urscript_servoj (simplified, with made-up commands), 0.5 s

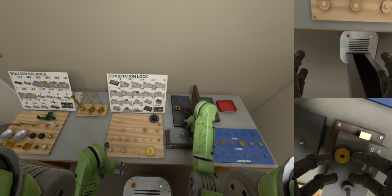R joints 11 -23 47 84 127 139 -82, 411 -263 79, 0 0 -100, -95 -30 0, 28, tips 18 -23 130, 18 21 131, -18 16 129, -18 -17 129. L joints -6 -59 30 137 126 140 -138, 188 187 121, 0 0 -100, 0 -100 0, 126, tips 18 74 147, 18 -74 147, -18 -74 147, -18 74 147. Torso joints 804. Base. Camera 105 2 813, 61 1 -79, 2 -100 0
right: servoj([0.1960, -0.4059, 0.8284, 1.4737, 2.2107, 2.4279, -1.4324])
right: rq_move(198)
right: set_thumb([0.018, -0.023, 0.130])
right: set_index([0.018, 0.021, 0.131])
right: set_middle([-0.018, 0.016, 0.129])
right: set_ring([-0.018, -0.017, 0.129])
left: servoj([-0.0967, -1.0235, 0.5265, 2.3975, 2.1990, 2.4442, -2.4165])
left: rq_move(0)
left: set_thumb([0.018, 0.074, 0.147])
left: set_index([0.018, -0.074, 0.147])
left: set_middle([-0.018, -0.074, 0.147])
left: set_ring([-0.018, 0.074, 0.147])
set_torso([0.804])
set_base([0.000, 0.000, 0.0000])

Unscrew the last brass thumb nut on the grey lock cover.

right: servoj([0.1979, -0.2352, 0.6371, 1.5540, 2.1084, 2.5574, -0.3465])
right: rq_move(188)
right: set_thumb([0.018, -0.025, 0.131])
right: set_index([0.018, 0.024, 0.131])
right: set_middle([-0.018, 0.023, 0.130])
right: set_ring([-0.018, -0.024, 0.130])
set_base([0.000, 0.000, -0.0001])
